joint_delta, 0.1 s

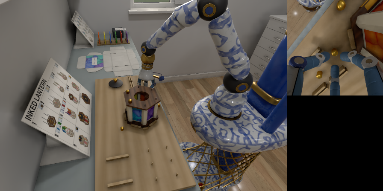R joints 15 28 -24 113 24 45 -70, 416 -216 68, 4 10 -99, 96 25 6, 23, tips 0 -20 146, 17 10 146, -17 9 147. Torso joints 495. Base. Camera 584 487 639, -17 -75 -64, -98 19 3

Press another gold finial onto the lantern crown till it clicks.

R508519511505513477489501i500500500m500500500 B500500500
